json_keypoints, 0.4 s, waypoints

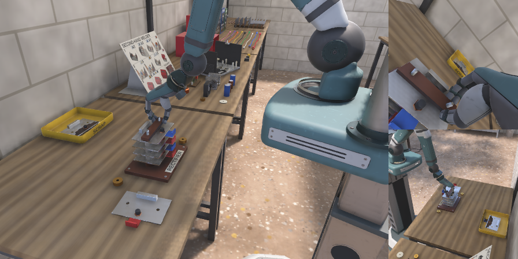R 522 84 139, 6 -9 -99, 96 28 3, 21, tips 16 27 125, 23 63 125, 6 63 125. Base. Camera -23 687 552, 48 -73 -49, -83 -56 2
{"arm": {"points": [514.4, 94.2, 258.8, 502.3, 77.7, 138.8, 541.2, 89.3, 140.1], "thumb": [15.9, 27.3, 124.6], "index": [23.1, 62.7, 125.5], "middle": [6.3, 63.1, 125.3]}, "base": [0.0, 0.0, 0.000]}

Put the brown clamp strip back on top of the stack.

{"arm": {"points": [515.8, 90.6, 254.0, 510.1, 79.9, 134.0, 535.0, 86.2, 135.0], "thumb": [16.7, 46.3, 118.6], "index": [21.8, 52.3, 122.1], "middle": [6.3, 54.4, 121.4]}, "base": [-0.2, 0.0, 0.000]}
